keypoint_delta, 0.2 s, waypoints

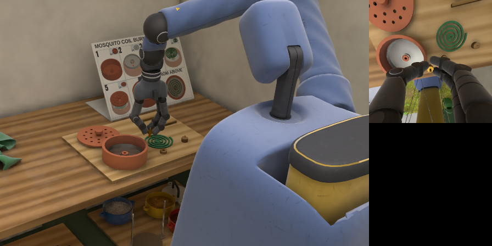R -49 799 1516, 2 100 1, 91 -2 41, 4, tips 0 -15 176, 15 7 176, -15 16 179. Base. Camera 912, 4 45 89, 100 -9 0

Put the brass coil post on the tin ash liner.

R440508471508501500494501506t500504498i500500500m500493498 B500500500
